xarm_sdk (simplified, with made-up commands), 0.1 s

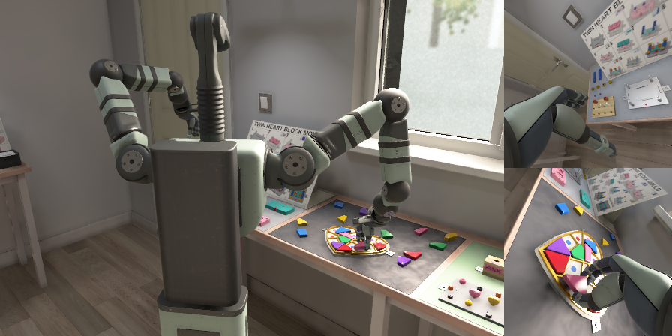R 262 -422 36, 0 1 -100, 97 26 0, 25, tips 12 19 104, 21 59 106, 5 55 105, -9 36 48. L 524 202 308, 0 0 -100, -100 0 0, 81, tips 13 10 103, 18 -89 104, 3 -89 105, -11 -90 102. Base. Camera -914 -262 661, 94 16 -31, 16 -99 -2
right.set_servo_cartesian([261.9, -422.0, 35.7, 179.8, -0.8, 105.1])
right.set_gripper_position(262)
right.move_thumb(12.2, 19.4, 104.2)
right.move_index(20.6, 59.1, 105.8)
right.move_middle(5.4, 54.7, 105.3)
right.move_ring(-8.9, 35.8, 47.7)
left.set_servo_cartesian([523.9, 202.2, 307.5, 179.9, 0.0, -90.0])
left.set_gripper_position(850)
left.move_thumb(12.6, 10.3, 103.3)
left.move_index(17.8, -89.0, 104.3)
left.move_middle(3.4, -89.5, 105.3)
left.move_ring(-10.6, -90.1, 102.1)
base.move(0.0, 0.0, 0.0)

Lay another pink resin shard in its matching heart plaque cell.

right.set_servo_cartesian([261.8, -422.7, 29.9, 179.9, -0.8, 105.2])
right.set_gripper_position(103)
right.move_thumb(12.9, 26.4, 102.7)
right.move_index(19.7, 53.9, 104.5)
right.move_middle(5.4, 53.4, 105.0)
right.move_ring(-9.0, 35.9, 47.6)
left.set_servo_cartesian([523.9, 202.0, 307.5, 179.9, 0.0, -90.0])
base.move(-0.1, -0.1, 0.0)
